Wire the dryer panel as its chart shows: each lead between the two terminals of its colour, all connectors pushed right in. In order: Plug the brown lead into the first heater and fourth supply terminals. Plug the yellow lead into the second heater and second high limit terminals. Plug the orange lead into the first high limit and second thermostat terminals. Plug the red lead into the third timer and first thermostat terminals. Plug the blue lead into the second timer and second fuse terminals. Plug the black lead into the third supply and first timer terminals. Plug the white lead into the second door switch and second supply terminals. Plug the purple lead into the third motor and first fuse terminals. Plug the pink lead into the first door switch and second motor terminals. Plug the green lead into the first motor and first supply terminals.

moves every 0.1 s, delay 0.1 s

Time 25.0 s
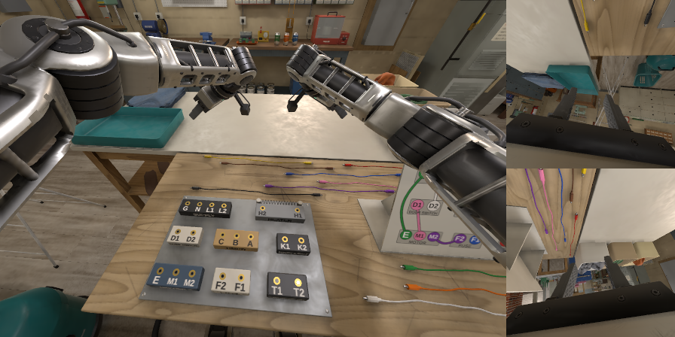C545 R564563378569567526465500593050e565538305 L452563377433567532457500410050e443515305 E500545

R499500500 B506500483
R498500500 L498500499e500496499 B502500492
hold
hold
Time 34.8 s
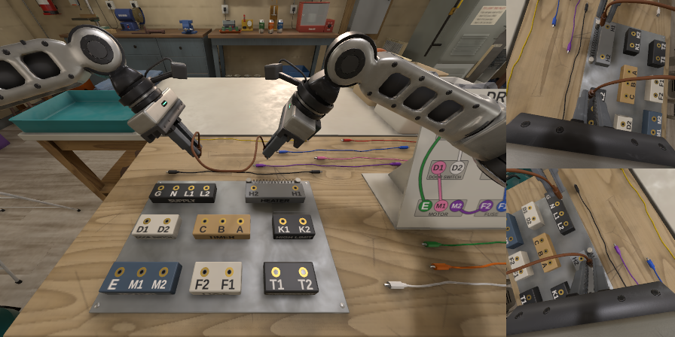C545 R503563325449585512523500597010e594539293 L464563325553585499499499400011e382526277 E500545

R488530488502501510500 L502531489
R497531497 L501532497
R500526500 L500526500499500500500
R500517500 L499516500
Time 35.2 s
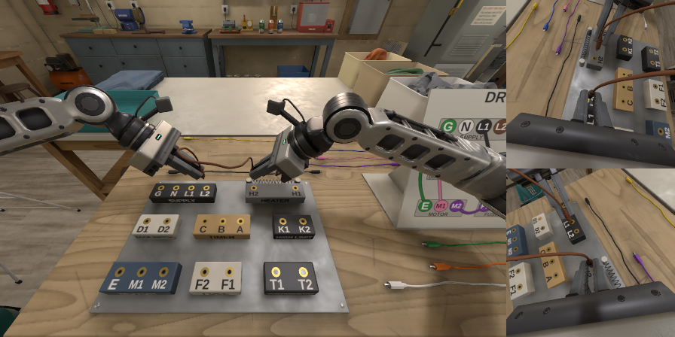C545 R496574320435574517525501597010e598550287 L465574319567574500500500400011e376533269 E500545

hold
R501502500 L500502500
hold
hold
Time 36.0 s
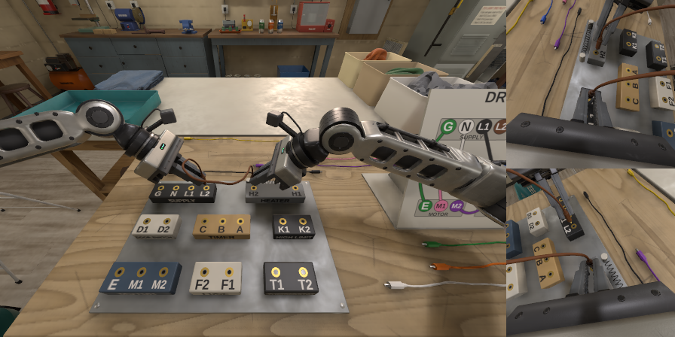C545 R496579320435574517525501597010e598552286 L465579319567574500500499400011e376535269 E500545

hold
hold
hold
hold
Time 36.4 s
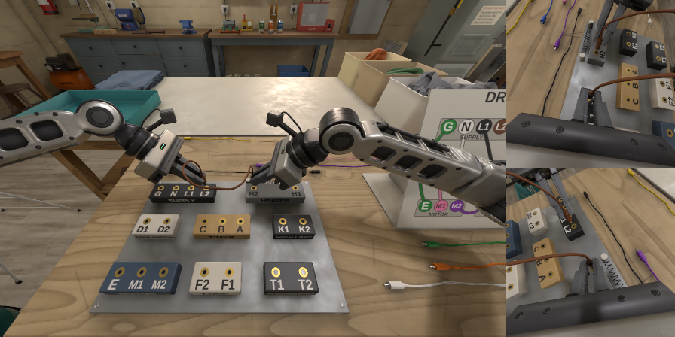C545 R496579320435574517525501597010e598552286 L465579319567574500500499400011e376535269 E500545

R501504500 L501504501
R502507500 L501508501e501498502
R502509500 L501510501e501499502
R500509499 L501509501
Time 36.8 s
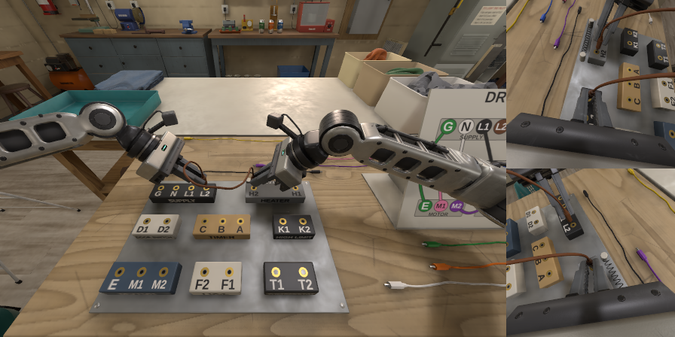C545 R497580320435574517525500597010e599553285 L465580319567574499500499400011e377535269 E500545

R499510500 L500510500
R500510500 L500510500
R500513500 L499513500
R500514500 L500515499
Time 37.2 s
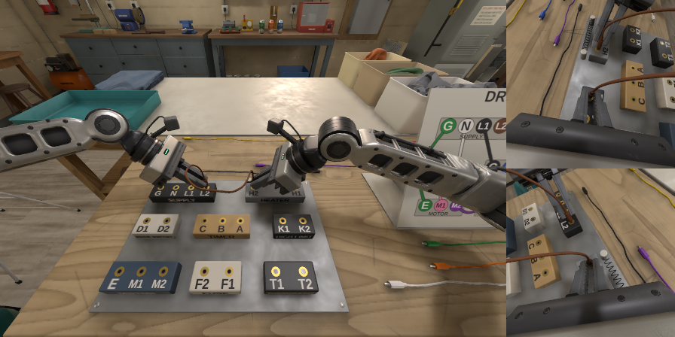C545 R497583320435574517525500597010e599554285 L465583320568574500501500400011e377535270 E500545

R500512500 L501513499
hold
hold
hold
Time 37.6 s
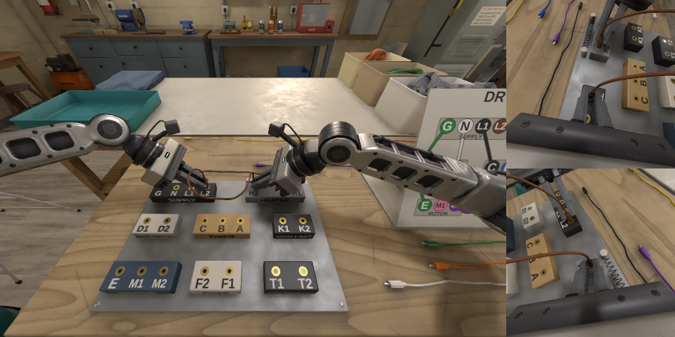C545 R497584320434573518525499597010e599555284 L465585320568573501501500400011e377536270 E500545

L501508500
R500506499 L500505500
R500501499498500498516 L500501500499500501515
hold
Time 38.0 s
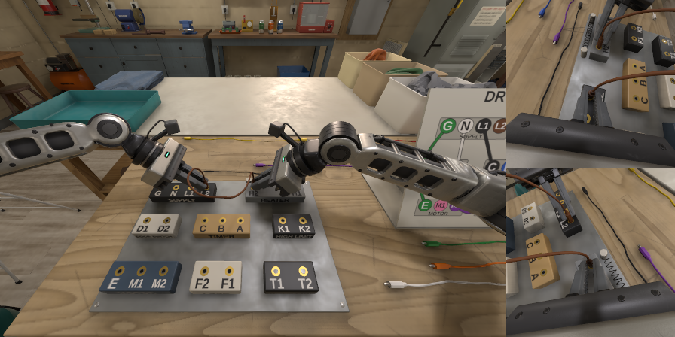C545 R497584320434573518525500597010e599555284 L465584320568573500501500400011e377536270 E500545

R500500499 L500500500500500501500
R500499500500500499500
R501496500 L500496500
R503479500 L497479500
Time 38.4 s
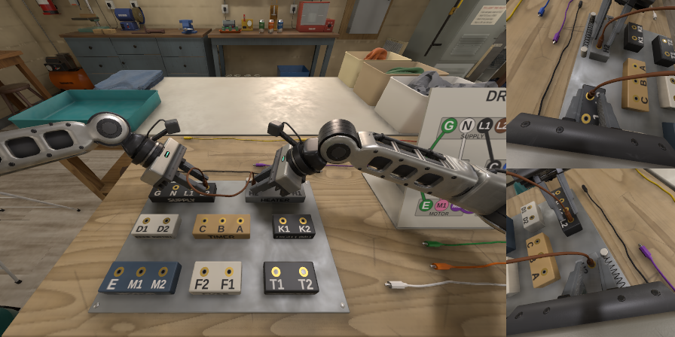C545 R497584319435574517525501597026e599555284 L465584320567574500501499400026e377536269 E500545

R506459499e504478505 L493458500
R507444498e503470507 L491443500
R508437499 L491437501
R507435500 L493434502
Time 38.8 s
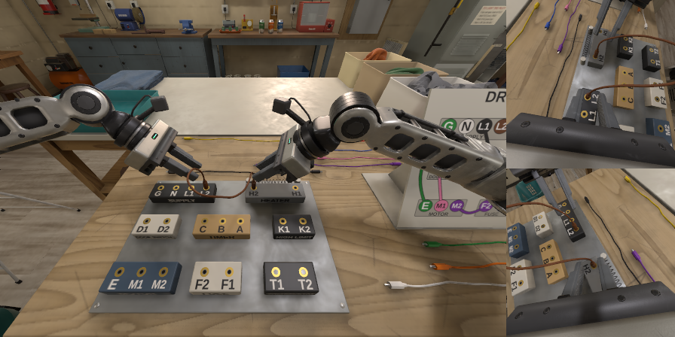C545 R499569319435574517526500597026e600547286 L463569320567574500501499400026e376531268 E500545

R507437503499498498506 L493436503500501502506
R512449514497493490500 L491448515500504510500e516474522
R518463527496487482506 L487463528500507518506
R522479535496483478500 L486478536501509523500
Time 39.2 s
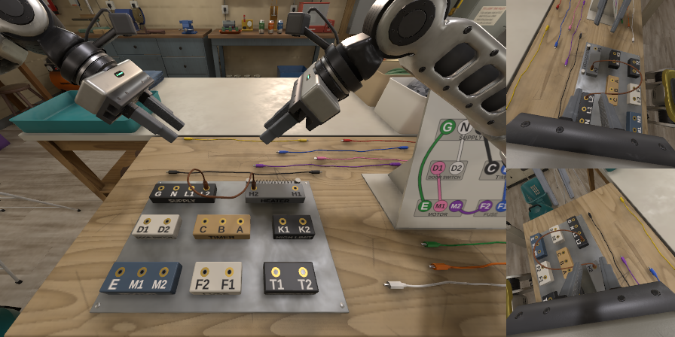C545 R503543321439578513521500598032e596534292 L459543323563578499499500400032e379522272 E500545

R523489536498481476504 L485489537502510524505
R523496536500481475500e463464514 L485496537503510525500
R523499536501482475504e466458507 L485500538504509525503
R523500537503482475500e465457502 L485500538505509525500
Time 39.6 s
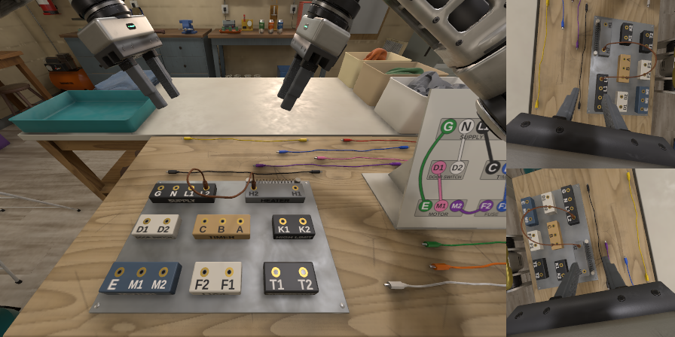C545 R512536336468595497495502600042e581519300 L452536337533594494485499401043e394511287 E500545

R524500538505482475500e462461500 L485500538506510525503
R524499538507482475500e462468498 L485500538507510524500
R524499538509482476503e465479499 L485500538508510524500
R523499538511481477500e471490501 L485501538509510524500
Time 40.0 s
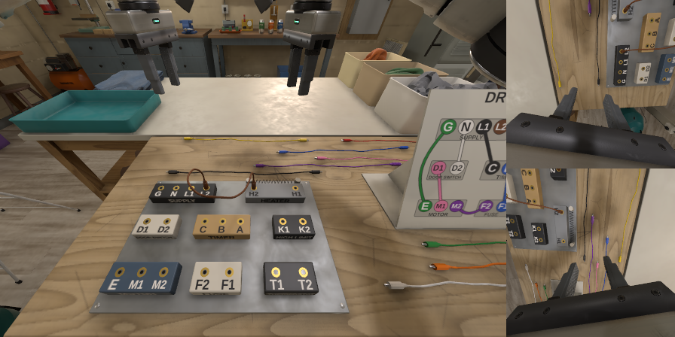C545 R522536351503600498469503595046e565503300 L446535353498600499472499404049e412504295 E500545

R523500538512481477500e479496500 L486500539510510524500
R523500538513481478500 L486500539511510524500
R523500538515481478500 L485501538511510524504
R523504538516482479500 L485504539512510524500
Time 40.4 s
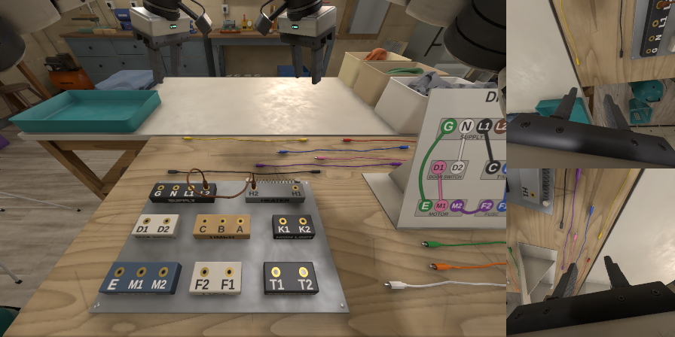C545 R531534366532593518445502584049e556499300 L440534369466593514459499409049e426501299 E500545

R523511537517485480500 L486510539513510523497
R520528533516493482500 L487527535512510520500e502514506
R516544525513502486500 L489545528510508516500e496520506
R509557514507509492500 L492558516506505510500e493525507
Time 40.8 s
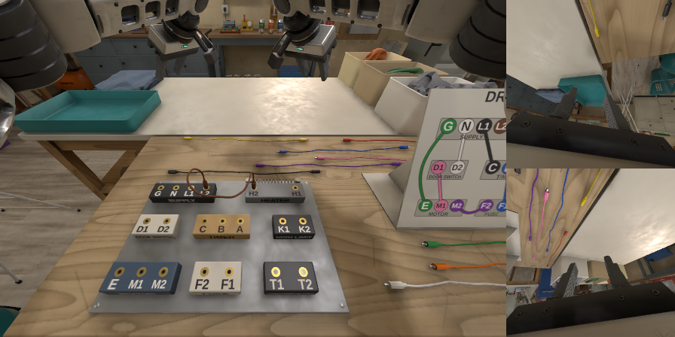C545 R541539381550573546431503572049e559502301 L435539384442574535448499415050e432505302 E500545

R504560504503512497500 L498561506e494527506
R502553499501511499500 L500554500e496524505
R501545499501507500500 L500546499
R501534499500504500500 L499535500
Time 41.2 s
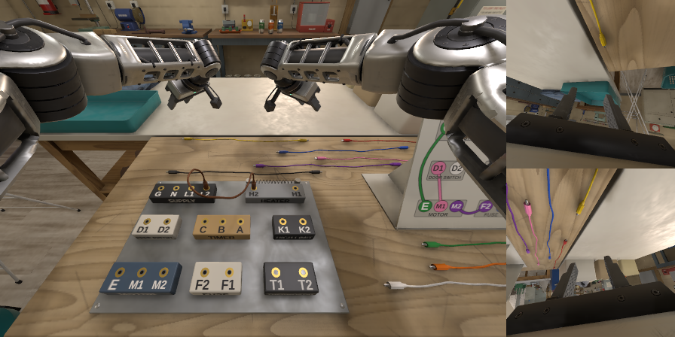C545 R543563384562566541443503582049e553516305 L433563388438567541444499417050e430516304 E500545

R500524499500503500500 L500524500
R500512499 L500512500
R500504500
hold
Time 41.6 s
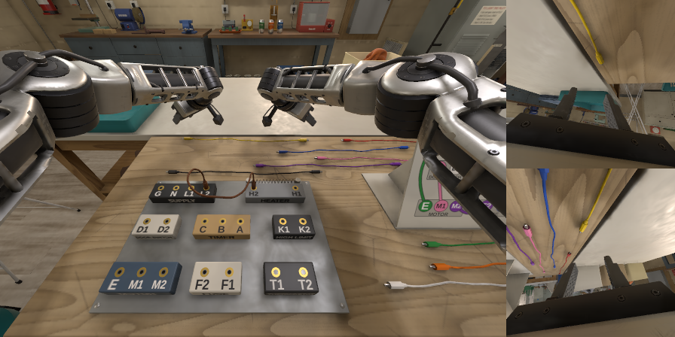C545 R543574384564566539447502585049e550523306 L433574388438567541444499417050e430522305 E500545

hold
R500514500501499501483 L500514499501498499480
R500528500501499502500 L499527498501496499500
R501534501e497515501 L500533498500495499500
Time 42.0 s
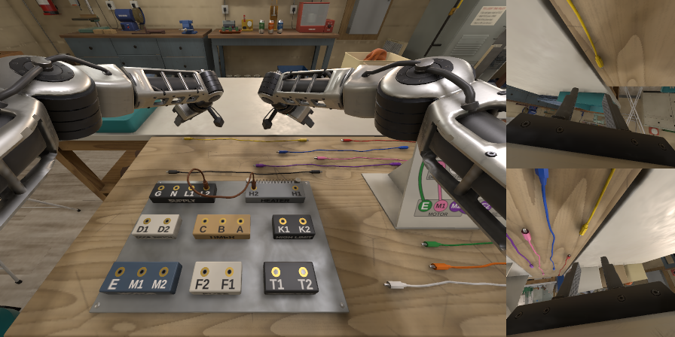C545 R543578384563566540446501584032e551524306 L433578387437567540446500416031e430523305 E500545

R501530501 L500530498500496500500
R500526500 L500526498
R499522500 L500522499500499500500
R499517500 L500516500
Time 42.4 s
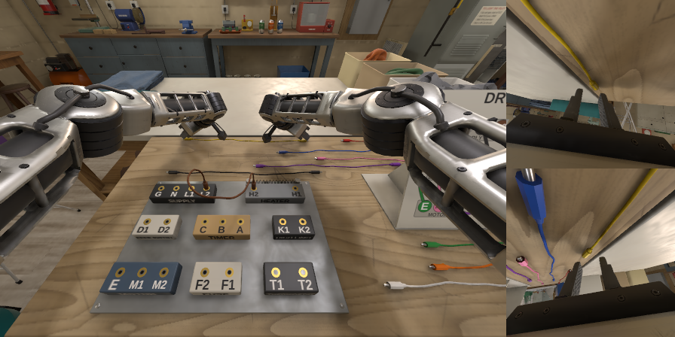C545 R544591384563567540446501584032e549531306 L433590387436567537450500414030e434532306 E500545

R500512500 L500512500
R500506500
R500502500500500501500 L500502500
hold
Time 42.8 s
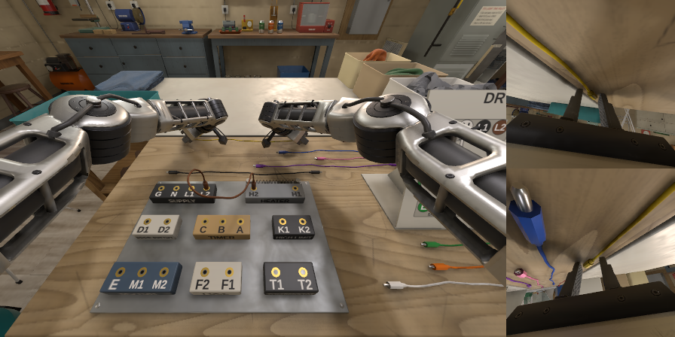C545 R544594384563567540446500584032e548534306 L433594387435567537450500413030e436535306 E500545

R500502500500500500468 L500502500500500500470
hold
hold
hold
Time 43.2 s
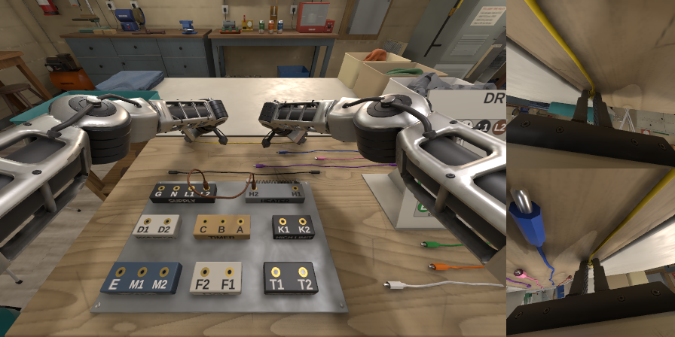C545 R543594385563567540446500584011e548534307 L433594387435567537450500413011e436535306 E500545

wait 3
R501500500 L500500501
R501495500e500492500 L500495501e501491500
R501486500e500485500 L499487501e500484500
R500477500e501478500 L499477500e500479500
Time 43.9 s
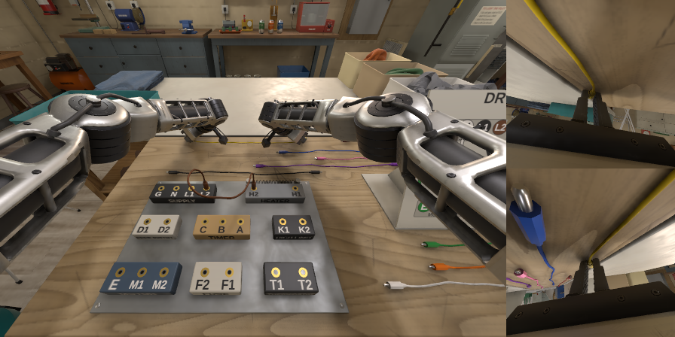C545 R544594384563567540446500584011e548533306 L433594387436567537450500413011e436534306 E500545

R501473500e502475500 L499472499e498475500
R501475500e501477500 L499476500e499476500
R501477500e501478500 L500478500e500478500
R500480500e500479500 L500480500e500480499
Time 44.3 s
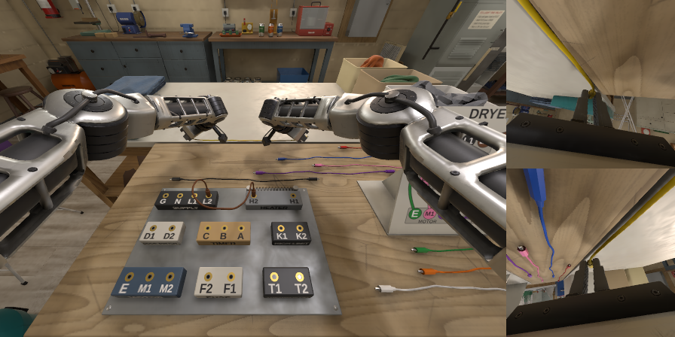C545 R544593384563567540446500584011e549533306 L433592387436567537450500413011e435533306 E500545

R500480500e499479500 L500479500e500479500
R500480500e500479500 L499480500e501479500
R500478500e500479500 L500478500e500478500
R501479500e500479500 L500479500e500478500
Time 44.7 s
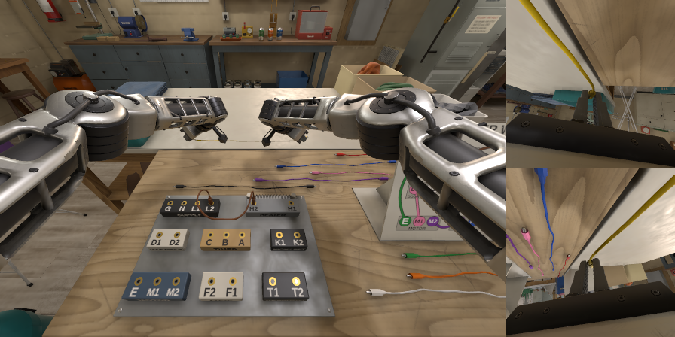C545 R543593384563567540446500584011e548533306 L433593387436567537450500413011e436533306 E500545

R501483500e499481500 L499483500e501481500
R500491500e498488500 L500491500e502488500
R500497500
hold
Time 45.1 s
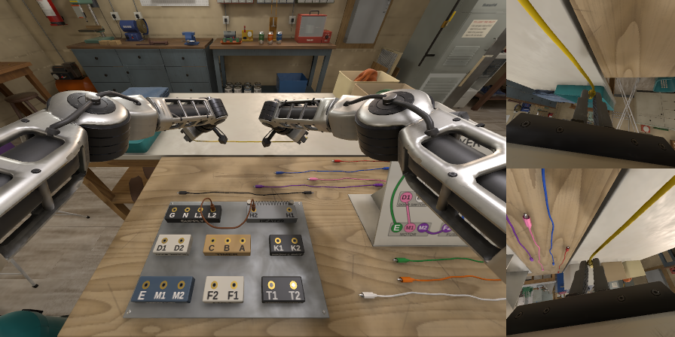C545 R543594384563567540446500584011e548533306 L433594387436567537450500413011e436534306 E500545

hold
hold
L499499500
R498490501499500502500 L501489500499500499500
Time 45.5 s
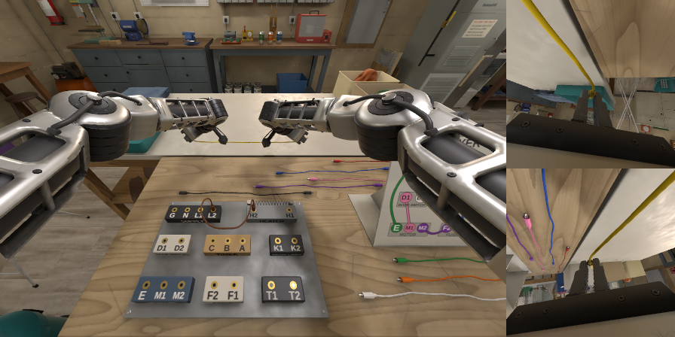C545 R544594384563567540446500584011e548533306 L433594387435567537450500413011e436534306 E500545

R495472501497500505500 L504470500498500496500
R492454501494500510500 L508453500496500492500
R490443501491500515500 L510443500493500489500
R489446498488501519500 L514447496491499486500
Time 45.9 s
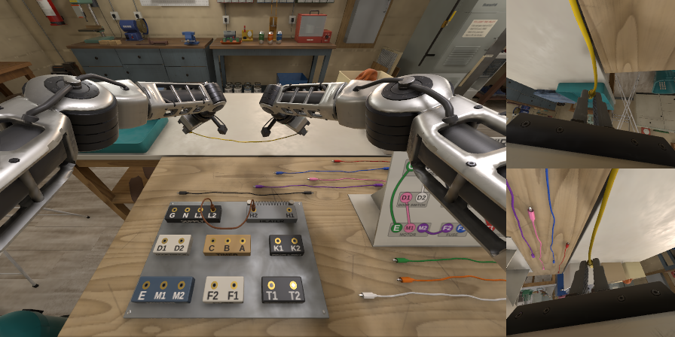C545 R542583385557573537446500584011e550527306 L434583387440572535450501413011e434527306 E500545

R489458493485502523500 L521458489490496483500
R489474484485504524500 L530472476491492482500
R490486474487507523500 L540484462492487483500e495483497
R492493466489508521500 L545492453493484485500e489487496
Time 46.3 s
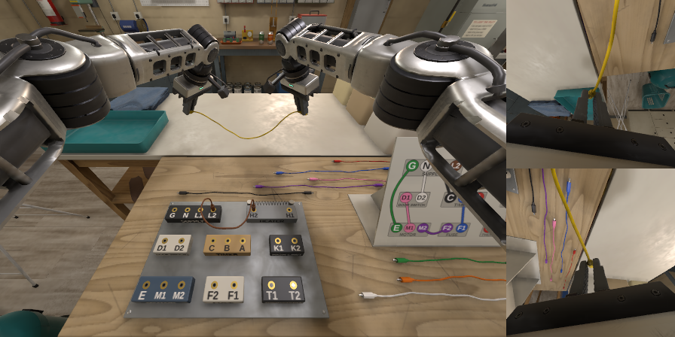C545 R537565381531593519449500586011e550518306 L443564381457588522455500410011e435518305 E500545

R493497463490509519500 L547497449494483486500e488491497
R493501463491510517500e543501493 L547500448496482487500
R493502463492510517500e544503490 L546501448497482487500
R493502462493509517500 L546502447497482487500
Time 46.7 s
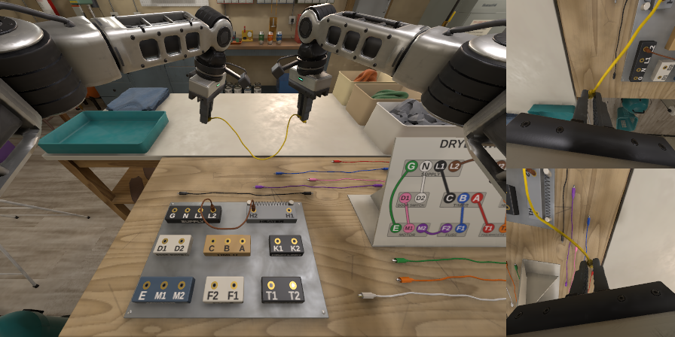C545 R533564367505600503460500592011e567517304 L463562361474596507478501402011e429513304 E500545

R493503462494509517500 L547502447498483487500
R493503463494509517500 L547503448499483487500
R493503463494509517500 L546503449499482487500
R492503463495509517500e537514479 L546502449500482487500
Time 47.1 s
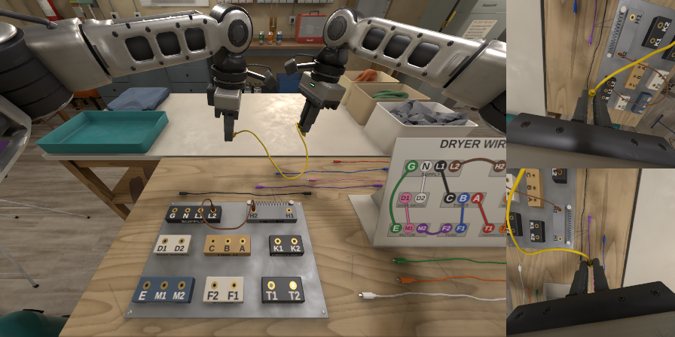C545 R531564351480598495472499596011e586521298 L483563339491600501502501400011e425515303 E500545

R492503463496509517500e536513476 L547502449501483487500
R492504464496509517500e535514473 L547503449503483487500e507499501
R492505464497509517500 L547505450503483486500e512499502
R493510465497509517500 L546510451505484485500e514501503
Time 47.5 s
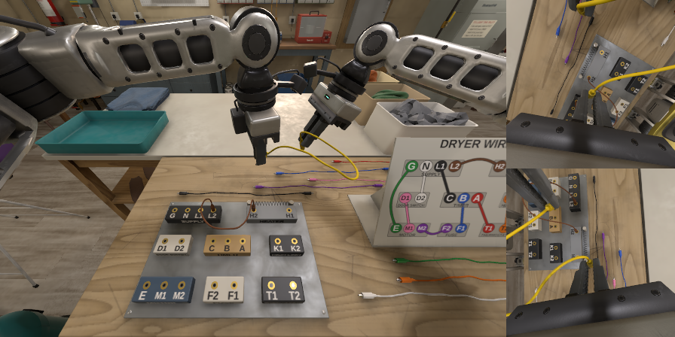C545 R527564336456589494485499599011e601527288 L502563318510599503527501404011e426515303 E500545

R493517466498508517500 L544517453507484483500e517502503
R494528472499507514500 L536530462509487480500
R496540482499505509500 L524543476510492478500
R497550491499502504500 L513552487510496478500e492537504
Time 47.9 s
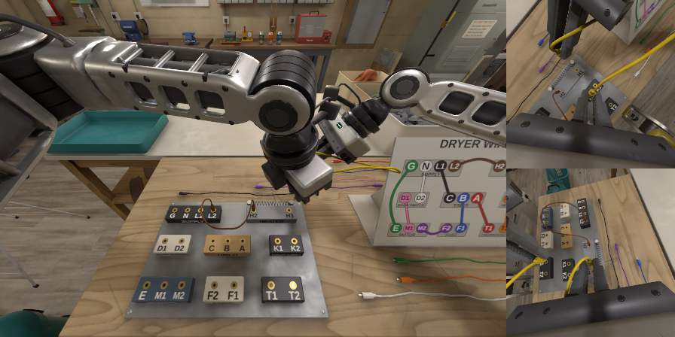C545 R524572322436577499497499600011e613534275 L520570299531593518548502412011e433516305 E500545

R498555497e501509497 L505556495509499481500e489545501
R500553499e497518500 L502554497507500486500e489550498
R501546500 L501548497505500491500e492547496
R501537500 L500539498503500494500e494538494
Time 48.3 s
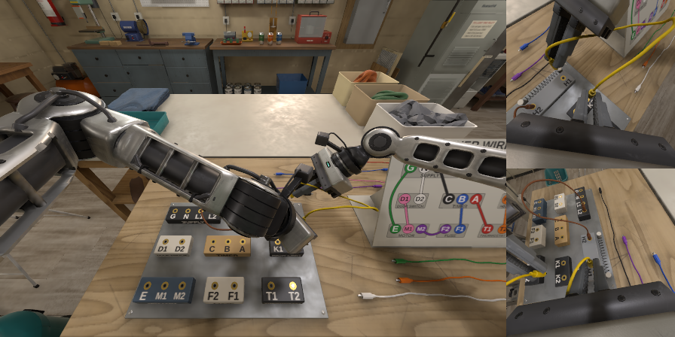C545 R524594320433574499499500600011e614542272 L524593296553579531551500414011e429535305 E500545

R500527500 L500529499502500496500e496528494
R500518500 L499520499
R500509500
hold
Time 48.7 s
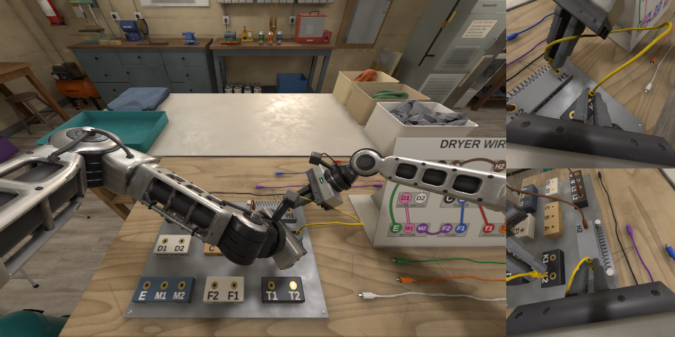C545 R524606320433574499499500600011e612547273 L524605296558574534551500414011e428547303 E500545

hold
hold
hold
R501502500 L500505500
R501505500 L501509499
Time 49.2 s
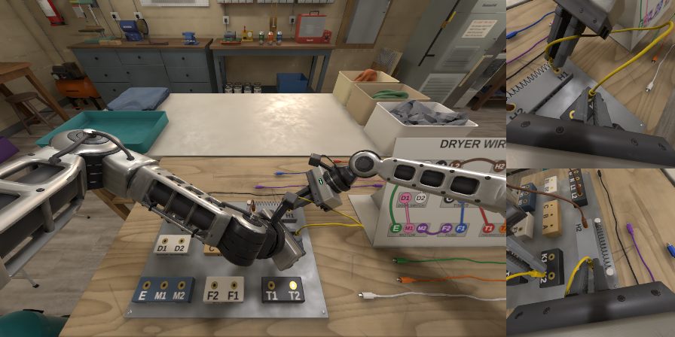C545 R524607320433574499499500600011e612547273 L524606296557574534551500414011e427547303 E500545

R501508500 L501510499
R501509500 L500509500
R501510499 L500510500
R500512499 L500510500
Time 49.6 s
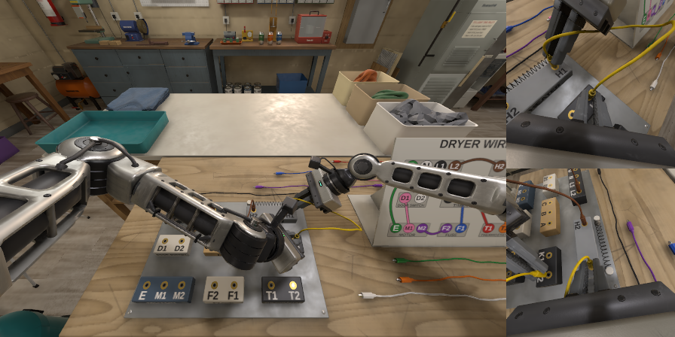C545 R524609320433574500499500600011e612549273 L524610296557575534551500414011e428550302 E500545

R500514499 L500510500
R500515499 L500511499
L500510499
hold
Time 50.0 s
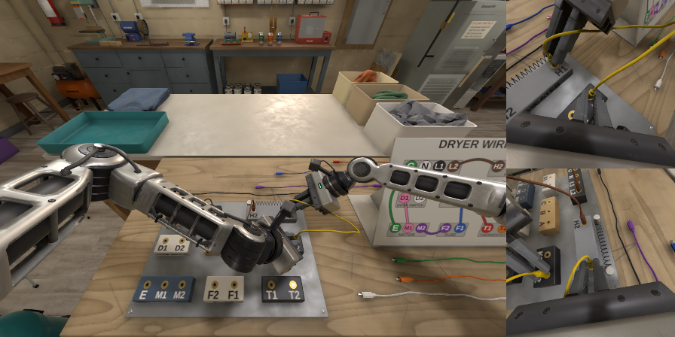C545 R524611321431573500499499600011e612550273 L524613297558574535551501414011e427553302 E500545

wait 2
L500503499499501501514
L500501500499501501507
L500498499
R501513499 L501495499e502492503
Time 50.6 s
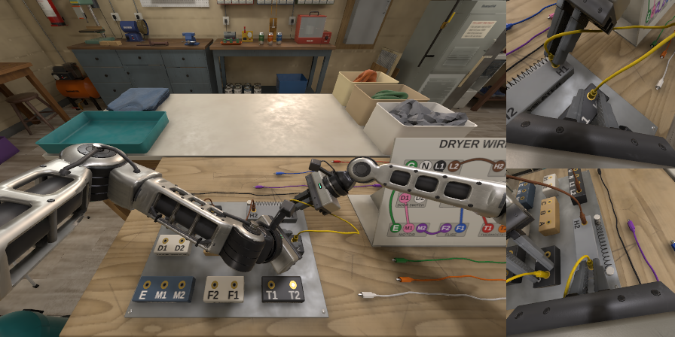C545 R524611320431573500499500600011e612550273 L524613297558574535551501414022e427553302 E500545

L501495501499500500500
hold
hold
L500501501500500500482
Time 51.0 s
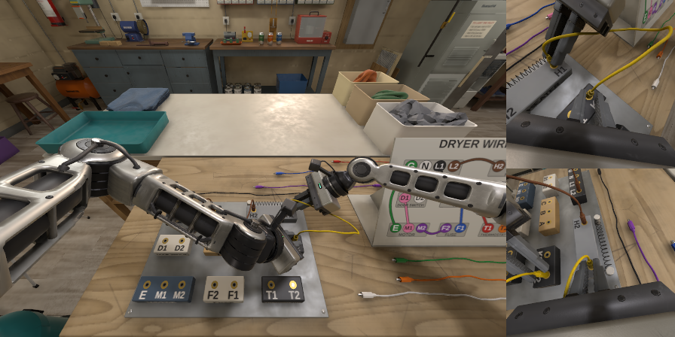C545 R524611320431573500499499600011e611550273 L524612296558574534551500414018e428551303 E500545

hold
L500501500
hold
hold
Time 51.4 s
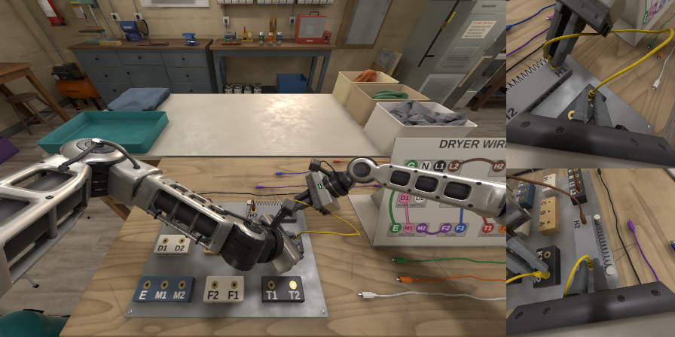C545 R524611320431573500499500600011e611550273 L524612296558574534551500414011e428551303 E500545

L500504500
L500507500
L500510500
L500512500
hold
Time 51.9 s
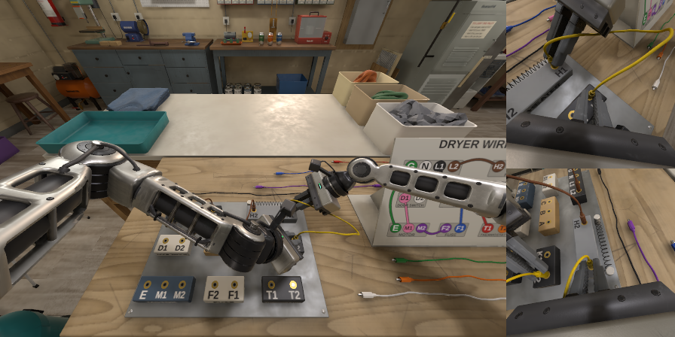C545 R524611320431573500499499600011e612550273 L524612296559573535551501414011e427552302 E500545

L500512500
hold
hold
R501506500 L500507500
R500501500499500498515 L500502500497500502515
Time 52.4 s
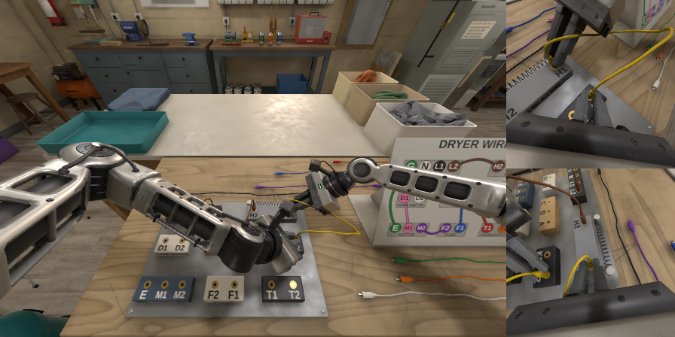C545 R524611320431573500499499600011e612550273 L524612296559572535551501414011e427553302 E500545

R500499500 L500501500498500502500
hold
hold
R501497500 L499497500
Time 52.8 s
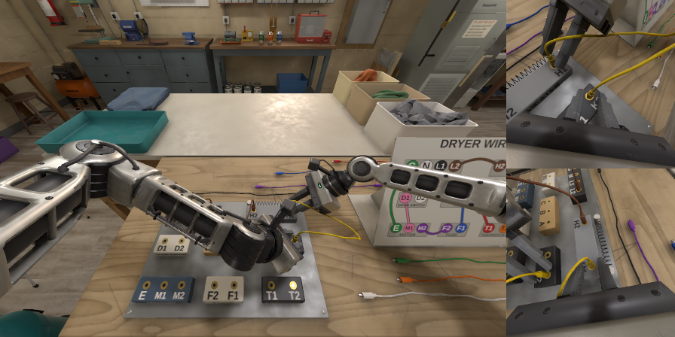C545 R524610320433574499499500600026e611550273 L524612296558574534551500414026e427552302 E500545

R503481501 L497480499
R506461501 L495460498499500501500e496469507
R508447501499500500500e509476495 L494446497497500503500e498452509
R509441500 L493440497496500506500e500443507
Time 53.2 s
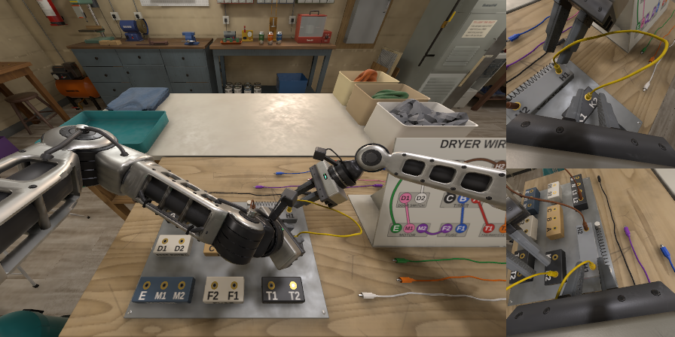C545 R526599320433574499499500600026e613546271 L522600295557575533551499414026e426545303 E500545

R507440501e504487497 L494439498494500510500e505438503
R505444501500500499504e503480499 L494442498492500515504
R506452508500497494500 L491449500489499520500
R506461517500493488507 L485458500486499522507
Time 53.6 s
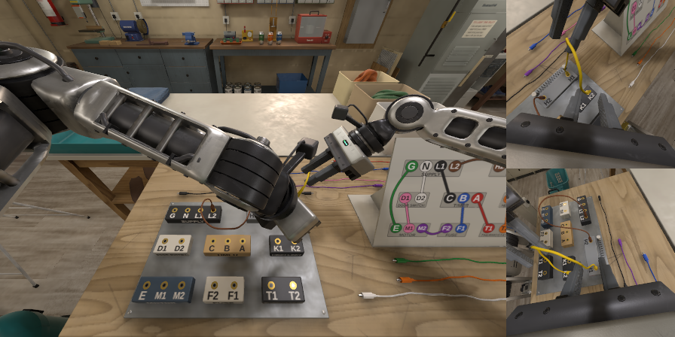C545 R529575321434575499499501600030e616537270 L519575294543587526551500414030e428520305 E500545

R507474527501489482500 L479471502487498518500
R509485534502487477504 L473483504491497513505
R509493536504486474500 L470492505494496510500
R509497536505486473504 L471497504495496507503
